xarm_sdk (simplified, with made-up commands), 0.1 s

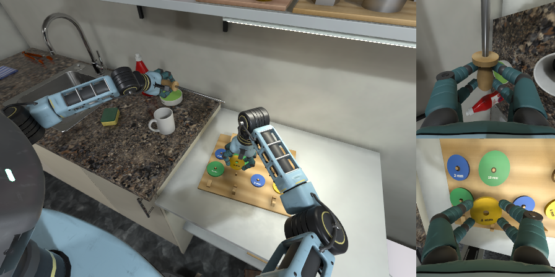R 541 -123 93, 4 15 -99, 8 -99 -14, 42, tips 19 -28 131, 19 30 131, -19 30 131, -19 -28 131. L 708 224 246, 84 -12 -53, -53 7 -85, 17, tips 19 16 130, 19 -17 131, -19 -20 131, -19 18 131. Base. Camera 92 -195 705, 63 26 -74, 35 -94 -3
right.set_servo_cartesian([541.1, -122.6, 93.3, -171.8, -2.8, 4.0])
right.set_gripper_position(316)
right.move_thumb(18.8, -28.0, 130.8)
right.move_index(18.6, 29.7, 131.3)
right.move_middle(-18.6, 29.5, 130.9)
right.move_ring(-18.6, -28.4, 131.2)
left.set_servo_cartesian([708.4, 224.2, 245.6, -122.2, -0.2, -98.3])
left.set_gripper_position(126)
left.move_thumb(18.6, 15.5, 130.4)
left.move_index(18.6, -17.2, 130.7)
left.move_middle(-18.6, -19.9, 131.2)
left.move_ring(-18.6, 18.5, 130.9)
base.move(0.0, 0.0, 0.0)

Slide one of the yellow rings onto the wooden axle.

right.set_servo_cartesian([557.2, -119.3, 134.4, -158.1, -9.0, 6.6])
right.set_gripper_position(202)
right.move_thumb(18.7, -23.0, 130.2)
right.move_index(18.6, 19.9, 129.2)
right.move_middle(-18.6, 20.5, 129.4)
right.move_ring(-18.6, -18.5, 129.3)
left.set_servo_cartesian([708.0, 224.0, 246.1, -122.2, -0.4, -98.2])
left.set_gripper_position(13)
left.move_thumb(18.6, -13.6, 114.4)
left.move_index(18.6, 26.6, 96.9)
left.move_middle(-18.6, 26.8, 96.4)
left.move_ring(-18.6, -26.3, 98.7)
